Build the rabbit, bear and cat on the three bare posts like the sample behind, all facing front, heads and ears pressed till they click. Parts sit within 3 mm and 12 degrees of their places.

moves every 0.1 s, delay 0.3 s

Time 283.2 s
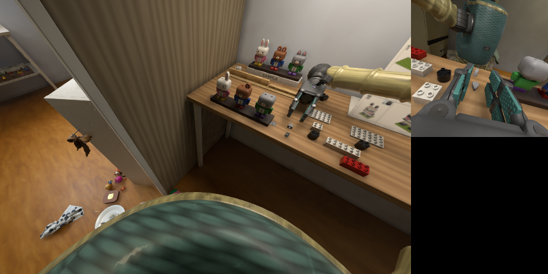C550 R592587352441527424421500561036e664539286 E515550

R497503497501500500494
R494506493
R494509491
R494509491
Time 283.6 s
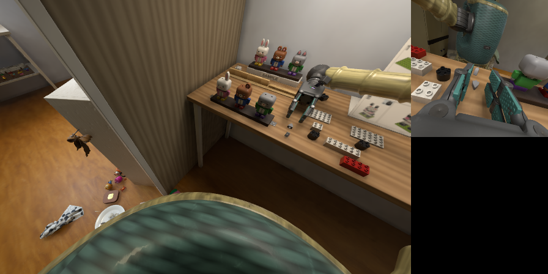C550 R592587352441527424421500561036e664540287 E515550

R495507493500501500500
R496505495500501500477
R498503497
hold
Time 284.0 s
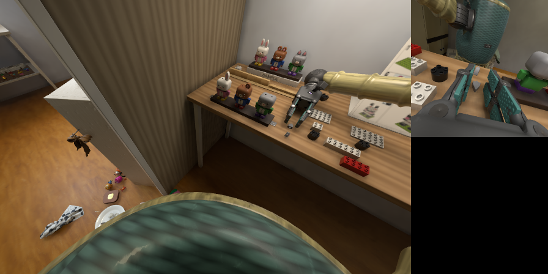C550 R589591349441528424421500561030e665540285 E515550

hold
R500499500
R500492500
R500482500e501495496
R498468500e500490495
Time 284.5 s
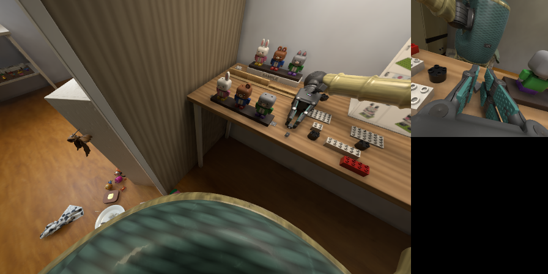C550 R589592348441528424421499562015e666541285 E515550

R497459501502499501500e498485495
R495462502513495508500e499490495
R494473503524490516500e502500496
R495482503529486521500
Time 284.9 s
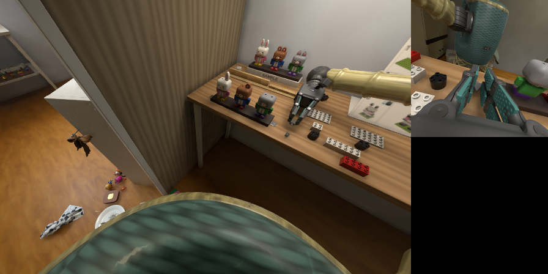C550 R588585348441528425421500562015e666538283 E515550

R495487503531484522500
R494488504532482521500
R494489504532481520500
R492490505531479519500e502509502
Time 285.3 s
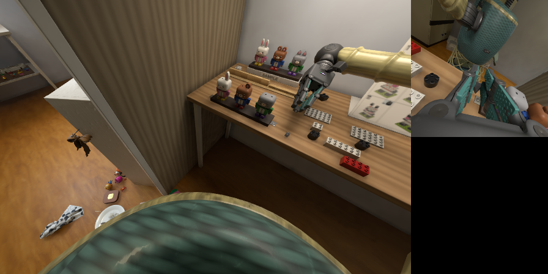C550 R586572349444539427418467546015e667536281 E515550

R491491505531477519500
R490494506530475518500
R489495507529474517500
R488496507528472515500
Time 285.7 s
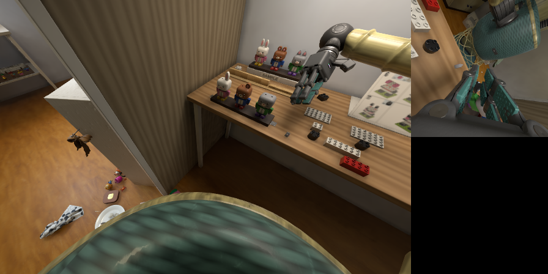C550 R584567351449556435428431497015e668539281 E515550

R488496507527471514500e496508510
R488496507526470513500
R489497508525468513500e494495507
R488496508524466511500e493484504
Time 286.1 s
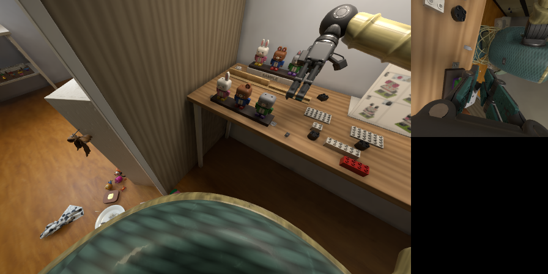C550 R579565354457571445459430442015e666542284 E515550

R488496507524466510500e493483503
R487497507523465508500e493486504
R488497507522464507500e493486503
R487497508520463506500e491487506
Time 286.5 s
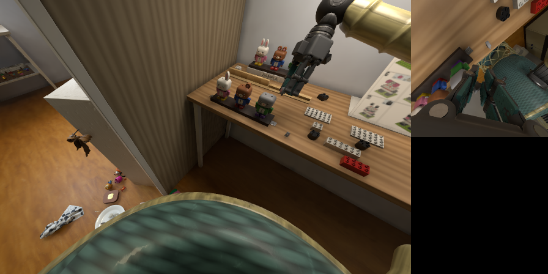C550 R575563357466583456507455411015e664540288 E515550

R488498508518464504500e491484504
R488501509514473502500e492487504
R488503507508483501500
R492503504504492501500
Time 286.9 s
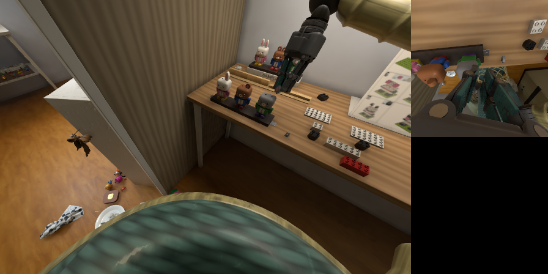C550 R569562360477592470558488419015e661534290 E515550

hold
R500499499500500500500
hold
hold
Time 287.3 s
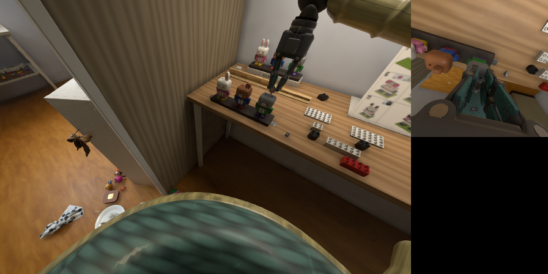C550 R565563363483596477579500439015e658531292 E515550

R503503499500500501500
R507508497500501501500
R506510497
R502510499
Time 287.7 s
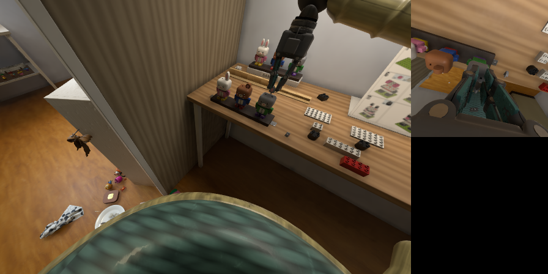C550 R565563363483596477579500439015e658531292 E515550

R499510500
R499512500
R500509499
hold
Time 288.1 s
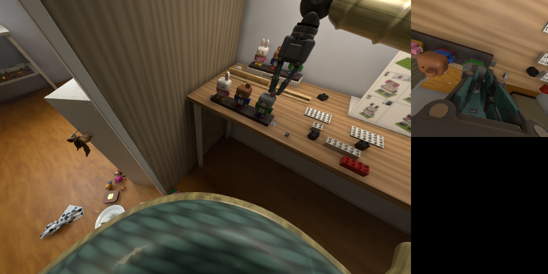C550 R567566363482596478579501438015e660533290 E515550

R499504500
R499501500
R499500500
hold
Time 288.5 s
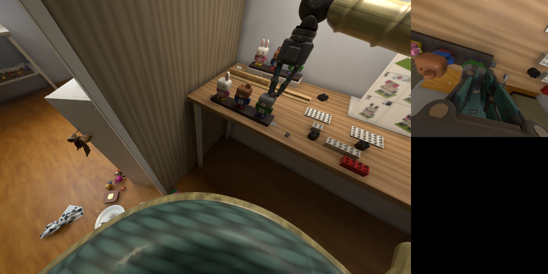C550 R567568363481596477579501438015e660534291 E515550

hold
hold
R499494500
R498489501
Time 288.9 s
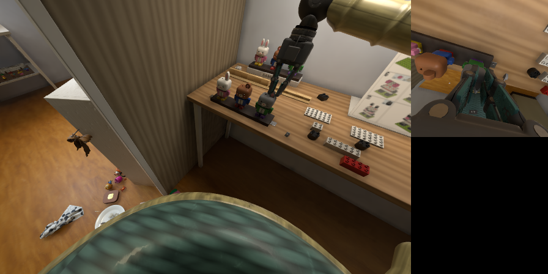C550 R567567363482596478579500438015e660533291 E515550

R493491504e495498506
R489496508e493500510
R489502509500500500500
R491505506
R496508503
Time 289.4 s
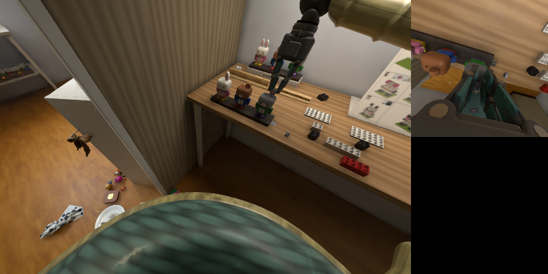C550 R566564364482596478579501438015e659532292 E515550

R499509502
R500510500
R499510500
R499512499
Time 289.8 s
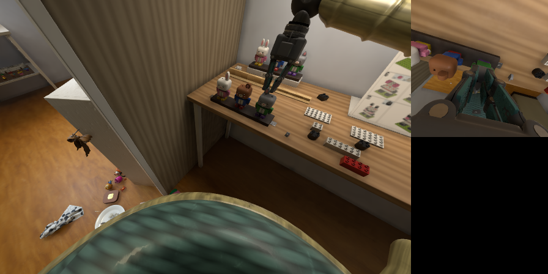C550 R562566366482596478579501438015e656532295 E515550

R500515499
hold
R499514499
R499507499
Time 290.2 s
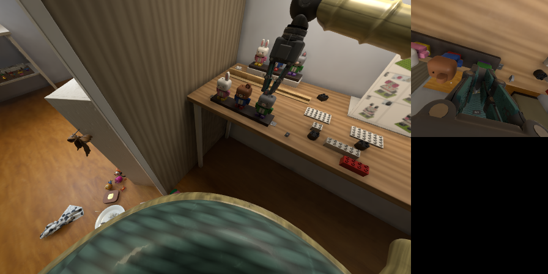C550 R562568367481595477578501438015e656533295 E515550

R499501499e500500500
R499499499
hold
hold
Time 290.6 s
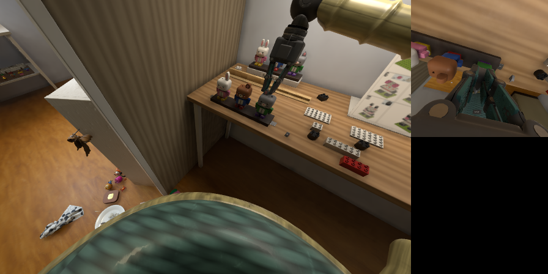C550 R562568367481595477578501438015e656533295 E515550

R500499500
R500499500500500500512
hold
hold
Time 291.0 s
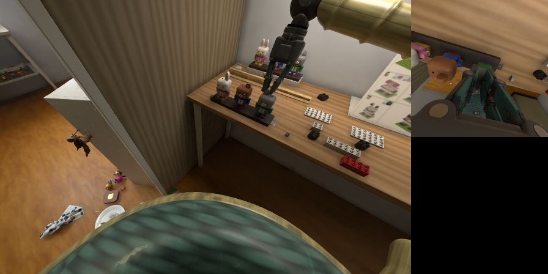C550 R562567366482596478578501438015e656533295 E515550

hold
R500498500
R500492500
R500484499
